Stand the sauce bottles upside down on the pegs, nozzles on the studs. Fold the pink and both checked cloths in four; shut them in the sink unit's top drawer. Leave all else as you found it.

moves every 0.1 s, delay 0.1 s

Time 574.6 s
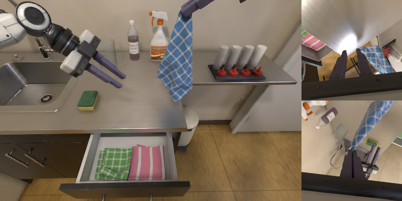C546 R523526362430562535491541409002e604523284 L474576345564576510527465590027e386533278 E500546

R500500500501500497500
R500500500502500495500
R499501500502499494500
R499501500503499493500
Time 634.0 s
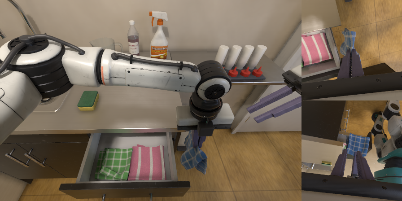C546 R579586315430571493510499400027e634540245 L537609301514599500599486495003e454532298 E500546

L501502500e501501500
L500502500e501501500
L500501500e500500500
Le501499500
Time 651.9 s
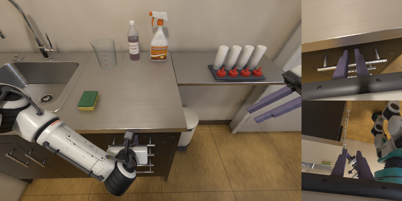C546 R579586315430571493510499400027e634539245 L480636325499565576600501501018e420554295 E500546

L500500503
L500500503
L500500503
L500500503
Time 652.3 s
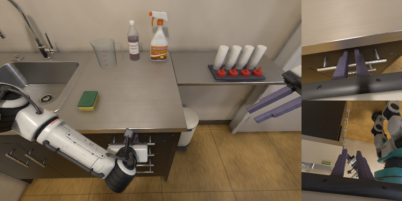C546 R579586315430571493510499400027e634539245 L480636326499565576600500501018e420553295 E500546

L500501503
L500500504
L500500504
L500500503
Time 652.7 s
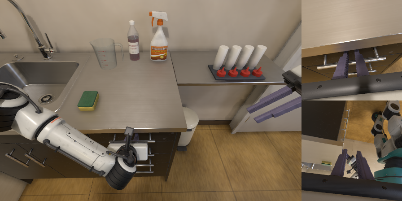C546 R579586315430571493510499400027e634539245 L480636328499565576600500501018e420553295 E500546

L500500503
L500500503
L500500503
L500500503
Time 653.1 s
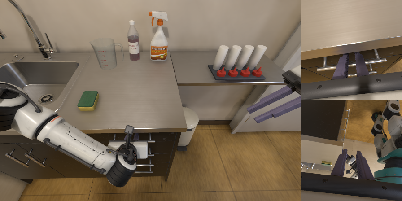C546 R579586315430571493510500400027e634539245 L480636329499565576600501501018e420552296 E500546

L500500505
hold
L500500506
L500500501
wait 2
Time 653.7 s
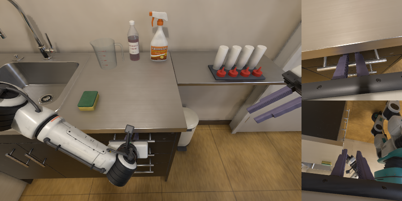C546 R579586315430571493510499400027e634539245 L480636329499565576600501501018e420552295 E500546

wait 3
L500500499
L500499497499500500500
L500499494498500500500
L501498491497500500500
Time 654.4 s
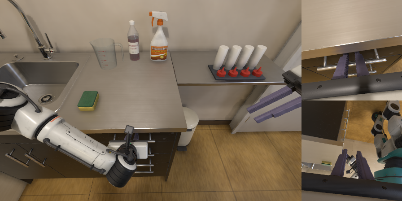C546 R579586315430571493510499400027e634539245 L480636328499566575600500501018e420552295 E500546

L500497487496500500500
L500496485496500500500
L500497484495500500500
L500496483494501500500
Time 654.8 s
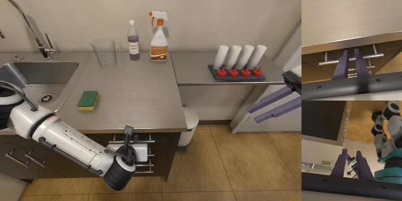C546 R579586315430571493510499400027e634539245 L480634321499571571600500501018e418551295 E500546

L500495484494501500500
R500500500500500500503 L499494485495500499500
L498492486494500500500
R500500500500500500507 L496490487493500500506
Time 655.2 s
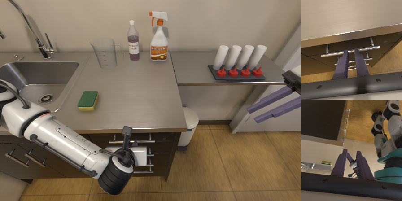C546 R579586315430571493510499400027e634539245 L480632314500577564600500500018e416548295 E500546

L495487489493500500500
R500500500500500500510 L493485490493500500511
L493483491492500500500
R500500500500500500506 L493483491492500500510
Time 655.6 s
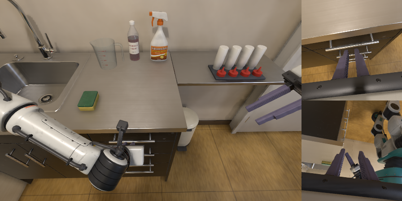C546 R579586315429570493510499400040e634539245 L477625310501583555600500500029e410541294 E500546

L493483491492500500500
R500500500500500500506 L492483491492499500505
L491482491492500500500
R500500500500500500506 L490482492492500501504
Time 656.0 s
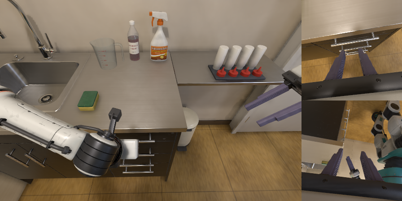C546 R579586315429570493510499400051e634539245 L474617306501589545600499500038e403534291 E500546

L487483494493500501500
R500500500500500500506 L485483497494500500505
L481482499494500500500
R500500500500500500505 L478482500495500500505
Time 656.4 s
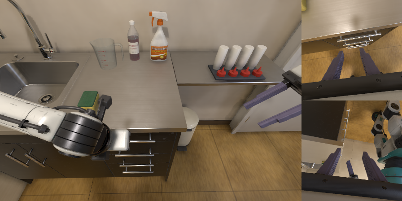C546 R579586315429570493510499401063e634539245 L468610304500593537600500500047e394527285 E500546

L476482501495500500500
L475482502495500500505
L474482503496499501500e478488476
L474482503496499501505
